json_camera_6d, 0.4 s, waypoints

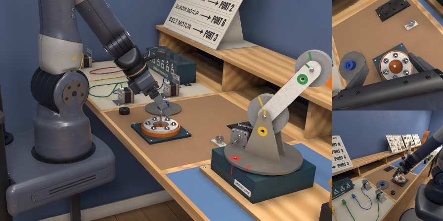R -10 -17 1358, 53 73 43, 23 37 -90, 109. Camera 573, 3 -93 -38
{"arm": {"position": [-0.010, -0.017, 1.358], "rotation": [0.816, -0.578, -0.026, 0.232, 0.368, -0.900], "gripper": 0.109}}

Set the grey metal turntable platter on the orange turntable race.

{"arm": {"position": [-0.007, -0.064, 1.442], "rotation": [0.742, -0.657, 0.133, 0.451, 0.343, -0.824], "gripper": 0.059}}
